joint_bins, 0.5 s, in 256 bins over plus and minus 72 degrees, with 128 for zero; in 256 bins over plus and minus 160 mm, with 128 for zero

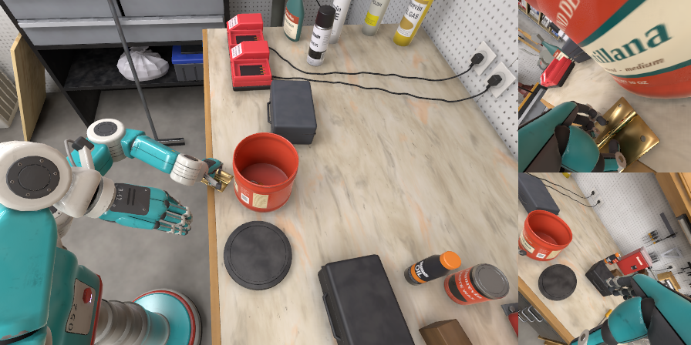R joints 150 -5 -80 52 -80 108 -120, 295 59 345, 0 0 -100, 100 0 0, 63, tips 10 -8 81, 14 69 82, 3 70 83, -8 70 80, -19 69 68. L joints 63 74 -64 111 43 -87 98, 359 320 4, 9 -5 -99, -51 -86 0, 12, tips 11 -16 73, 11 -46 73, 4 -29 49, -7 -27 43, -14 -26 39. Torso joints 351. Camera 397 -106 714, 10 52 -85, 99 -12 4

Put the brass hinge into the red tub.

128 127 128 127 128 128 127 255 128 128 128 128 128 128 128 128 128 128 128 128 128 128 128 127 128 127 127 127 130 128 30 128 125 128 128 131 128 128 128 128 128 128 128 128 128 128 128
